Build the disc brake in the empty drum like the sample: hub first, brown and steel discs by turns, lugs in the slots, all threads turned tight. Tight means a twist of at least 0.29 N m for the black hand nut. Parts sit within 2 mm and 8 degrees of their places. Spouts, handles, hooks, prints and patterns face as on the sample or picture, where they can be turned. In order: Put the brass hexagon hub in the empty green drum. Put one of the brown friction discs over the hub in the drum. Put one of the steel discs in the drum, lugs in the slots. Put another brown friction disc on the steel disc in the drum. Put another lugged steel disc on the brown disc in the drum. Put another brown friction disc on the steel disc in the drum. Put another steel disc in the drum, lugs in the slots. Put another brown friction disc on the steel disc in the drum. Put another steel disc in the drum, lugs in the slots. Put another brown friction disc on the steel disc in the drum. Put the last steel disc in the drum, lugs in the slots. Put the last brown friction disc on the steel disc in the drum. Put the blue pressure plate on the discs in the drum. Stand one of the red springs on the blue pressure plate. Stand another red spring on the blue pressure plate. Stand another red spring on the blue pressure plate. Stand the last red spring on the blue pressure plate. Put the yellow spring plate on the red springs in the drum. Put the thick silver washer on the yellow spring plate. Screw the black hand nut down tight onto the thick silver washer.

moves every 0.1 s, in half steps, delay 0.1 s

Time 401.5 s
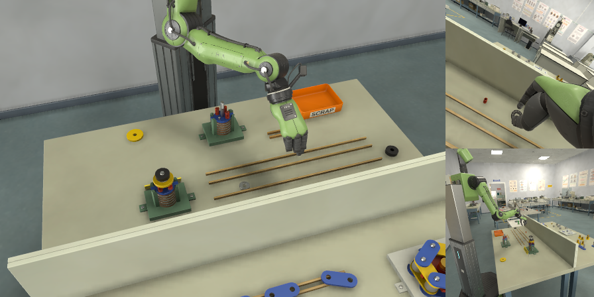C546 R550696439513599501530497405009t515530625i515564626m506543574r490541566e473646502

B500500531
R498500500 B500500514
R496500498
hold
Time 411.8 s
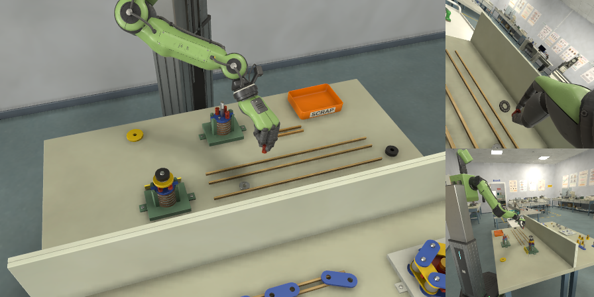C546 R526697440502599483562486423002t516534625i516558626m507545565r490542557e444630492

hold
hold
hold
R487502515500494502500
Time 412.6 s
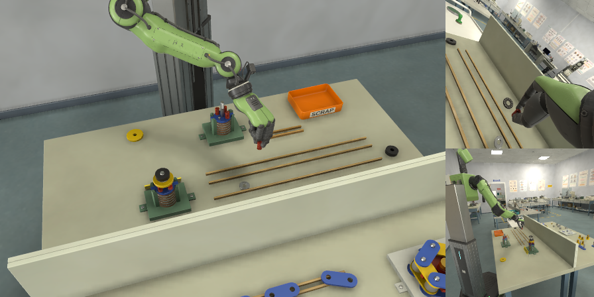C546 R522698446501599484569487429002t516534625i516558626m507545565r490542557e438626493

R442512586510468503500
R445508590512470503500
R445502590514470501500
R445498590516472500500
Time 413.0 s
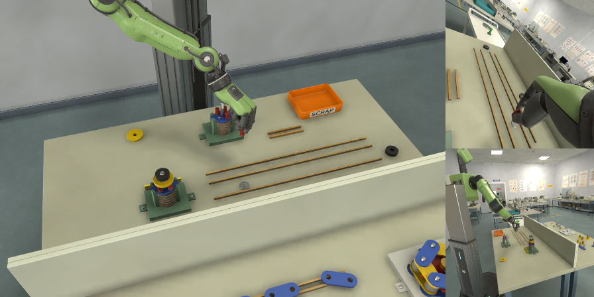C546 R511701463502600490583493445002t516534625i516558626m507545565r490542557e427616494

R445494590516474500500
R450490581516478500500
R457488571514480501500
R469490553512484499500
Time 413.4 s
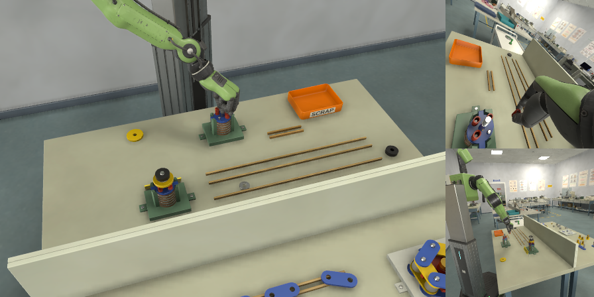C546 R500700481503600502592498461002t516534625i516558626m507545565r490542557e420606494

R479492536508490499500
R490494517
R495496507
R498498502502500500500
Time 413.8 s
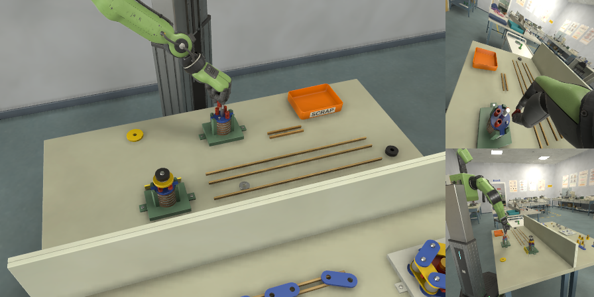C546 R495699490502600508595500468002t516535625i516558626m507545565r490542557e417601494

R500500500t500510497
hold
hold
hold
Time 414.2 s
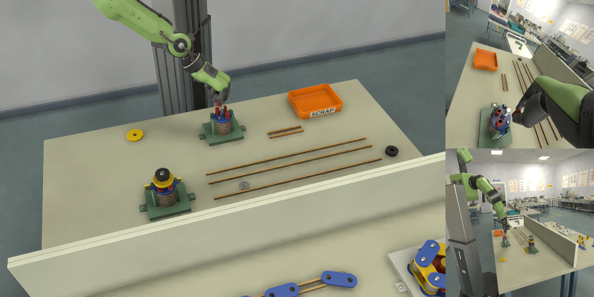C546 R495698490503600508595500468002t515535625i516558626m507545565r490542557e417600493

R500512500500508500500
R500524500500518500500
R498538500500526498500
R500544500502528498500
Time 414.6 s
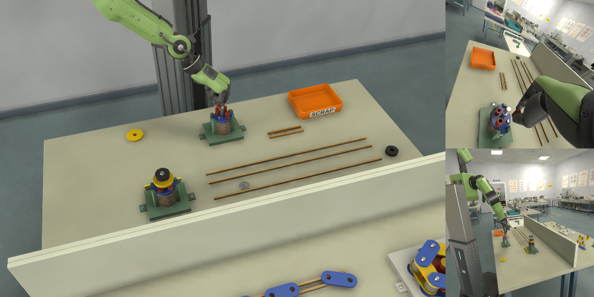C546 R495701490504600508593500462002t515535625i516558626m507545565r490542557e416603498

R500542500502522498500
R502530500500514500500
R502522500500508500500
R500516500500506500500
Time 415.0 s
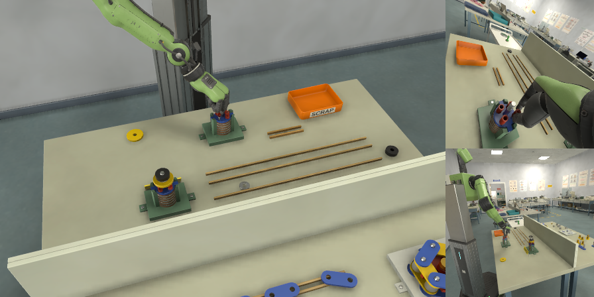C546 R495709490506599508586499448002t515535625i516558626m507545565r490542557e417613509

R500514500500504500500
R500512500500504500500
R500508500
hold
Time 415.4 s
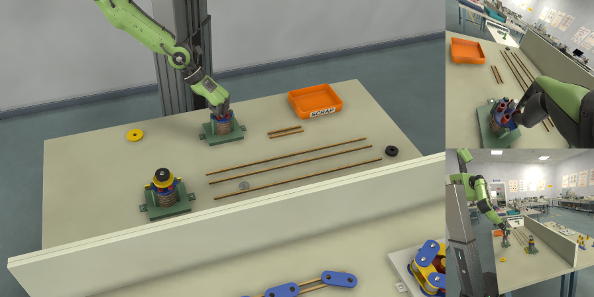C546 R495712490507599508584499445002t515535625i516558626m507545565r490542557e418616513

hold
Rt501507498i501493498
Rt500502499i500498499
R500498500t500499500i500501500
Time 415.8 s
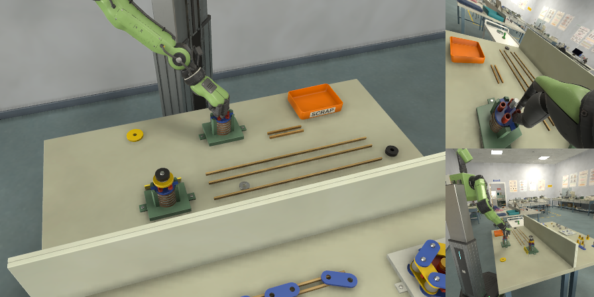C546 R495712490507599508583499445002t515534625i516558626m507545565r490542557e418616513

R500494500500498502500t500498500i500502500
R500478500500492500500t500497500i500503500
R500460500500484500500t500496500i499504500
R500448498502476500500i499505500m500499503r500499504
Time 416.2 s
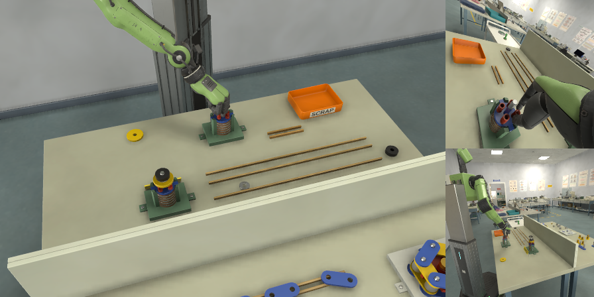C546 R495709490506600508585499448006t515531625i516561626m507545565r490542557e417615511

R500448496502470500500t500499500i499503500m500498504r500498506
R493462491504468498500i500501499m500498505r500498506
R482484480506472497500m500498504r500499505
R460518464508494497500m500500502
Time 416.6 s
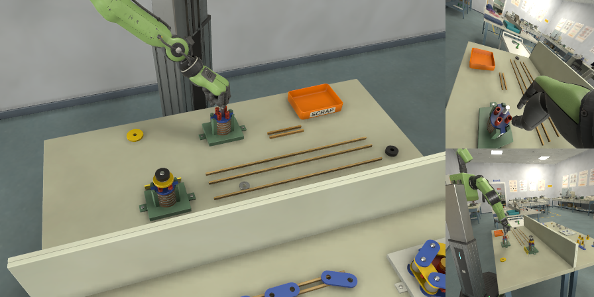C546 R494700488505599510594499466009t515530625i515564625m507542569r490540563e417602496

R441548450508514495500m500500502
R425560449509528493500r500500501
R415560456509530493500m500500502
R408556465511532493500
